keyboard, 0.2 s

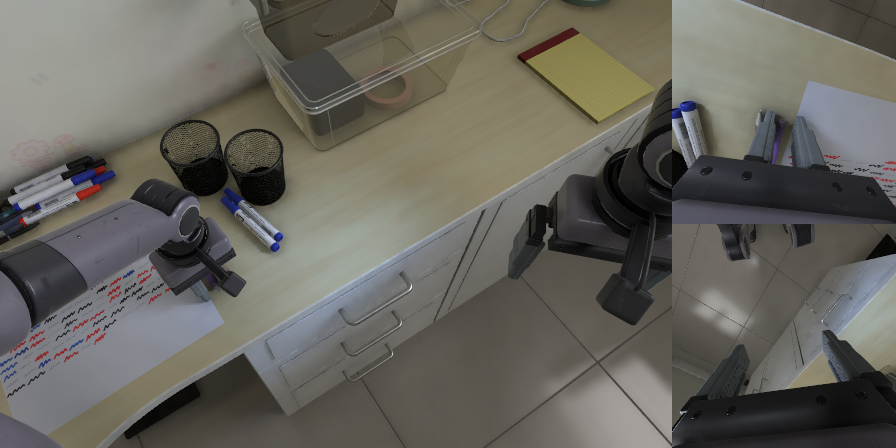R 221 445 200, 0 100 0, -97 0 23, 94. L -203 673 288, 1 100 -1, -78 0 -62, 24. Camera 687, -2 86 50, 100 3 0

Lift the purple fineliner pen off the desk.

L> x24
